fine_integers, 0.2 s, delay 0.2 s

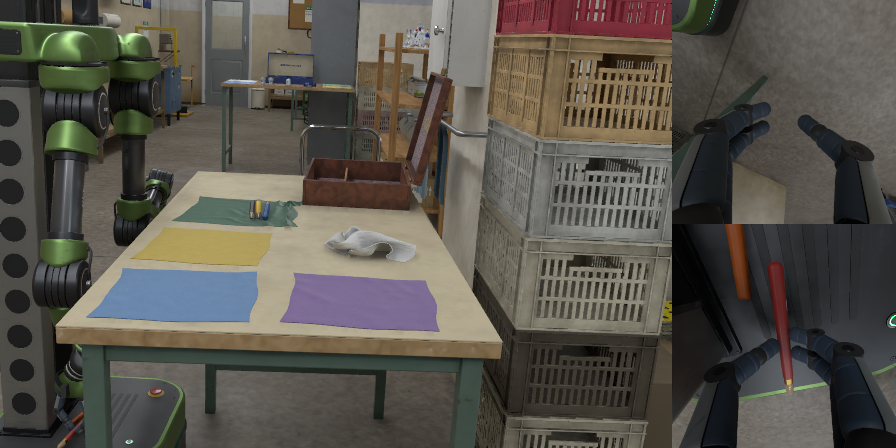R 9 -121 290, 2 0 -100, 99 -13 2, 10, tips 0 -13 144, 12 14 146, -12 14 146. L 61 582 582, 12 -3 -99, -52 85 -9, 30, tips 0 24 146, 12 -23 147, -12 -23 147. Base. Camera 666 -1804 1286, -1 97 -25, 100 2 5
894,-12108,28981,23518,20550,246,981,0,-1291,14401,1151,1385,14602,-1152,1414,14550,6132,58165,58225,-8277,29179,-928,3000,0,2416,14563,1151,-2270,14663,-1152,-2317,14685,0,0,0

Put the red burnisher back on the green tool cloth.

968,-12112,29150,23513,20545,250,0,0,-729,14205,1152,845,14424,-1151,911,14358,6129,58166,58225,-8279,29186,-930,3017,0,2444,14558,1151,-2262,14656,-1151,-2327,14679,8,7,1
